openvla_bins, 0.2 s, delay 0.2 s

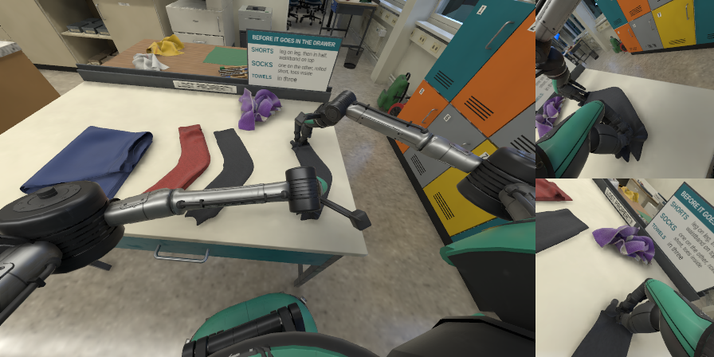R 117 -137 661, -6 61 79, -41 -73 54, 0, tips 17 40 125, 23 52 126, 8 50 126, -13 48 121, -28 49 109. L 113 77 494, -6 62 78, -53 65 -55, 0, tips 13 -43 125, 22 -51 126, 4 -51 126, -13 -47 122, -28 -48 109. Base. Head -17 41. Camera 1225, 6 -61 -79

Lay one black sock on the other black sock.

128 124 124 127 129 127 0 128 128 128 128 128 128 128 128 128 128 128 128 128 128 128 128 125 124 128 128 128 0 128 128 128 128 128 128 128 128 128 128 128 128 128 128 128 128 128 128 128 128
